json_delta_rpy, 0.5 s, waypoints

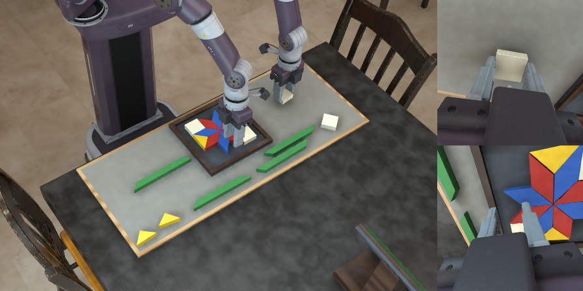R 533 2 66, 12 -10 -99, -99 -1 -12, 36. L 459 249 42, -1 0 -100, 11 -99 0, 43. Base. Camera 1433 -733 1488, -50 38 -78, 58 82 3

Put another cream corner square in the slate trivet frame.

{"right": {"position": {"x": 31.6, "y": -112.1, "z": 1.8}, "rotation": {"roll": 0.4, "pitch": -0.1, "yaw": 0.0}, "grip": 0.44}, "left": {"position": {"x": -9.9, "y": -34.3, "z": 34.4}, "rotation": {"roll": 0.0, "pitch": 0.0, "yaw": -0.6}, "grip": 0.40}, "base": {"forward": 0.0, "left": 0.1, "turn_left": 0.0}}
